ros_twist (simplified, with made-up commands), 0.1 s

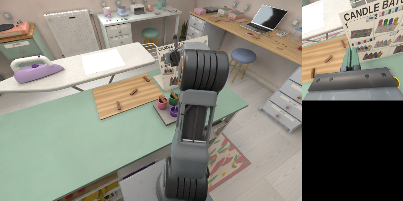R 612 -273 254, 80 -10 -59, -12 -99 0, 1. Base. Head -26 48. Camera 11 132 687, 60 -29 -74, -44 -90 0

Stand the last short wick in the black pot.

twist: {linear: {x: -0.210, y: -0.098, z: -0.010}, angular: {x: 0.00, y: -0.04, z: -0.10}}
gripper: {position: 0.000}
cmd_vel: {linear: {x: 0.000, y: 0.000}, angular: {z: 0.00}}
head: {pan: 0.00, tilt: 0.00}
